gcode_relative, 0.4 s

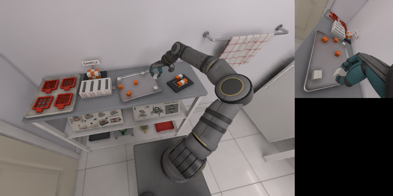R 538 -3 93, 0 0 -100, 52 85 0, 18, tips 13 23 104, 18 53 105, 3 54 105. Base. Camera 12 145 596, 58 -11 -81, -18 -98 0

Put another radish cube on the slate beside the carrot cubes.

G91 G1 X4.4 Y-75.8 Z-12.5 A0.0 B0.0 C-22.5 S3.4
